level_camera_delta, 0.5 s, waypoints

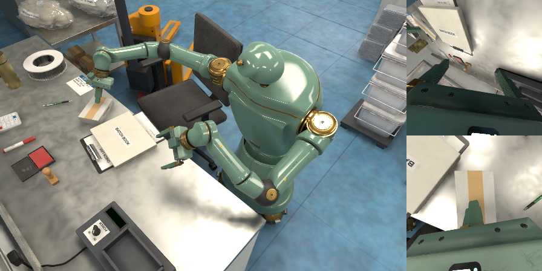R -507 918 1002, -27 86 -43, -96 -25 9, 0. L -152 828 628, -75 64 13, 20 41 -89, 110. Camera 987, 0 76 65, 100 0 0

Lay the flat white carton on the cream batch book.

R490499504478515474577 L500500501500500500501
